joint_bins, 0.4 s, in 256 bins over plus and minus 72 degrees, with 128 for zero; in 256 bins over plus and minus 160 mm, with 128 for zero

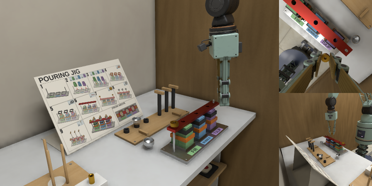R joints 6 34 120 -6 30 -35, 645 -86 153, -8 -4 -100, 55 -83 -1, 25. Torso joints 157. Camera 323 697 456, 66 -68 -32, -72 -69 -3

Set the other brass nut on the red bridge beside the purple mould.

128 127 128 120 123 78 23 128
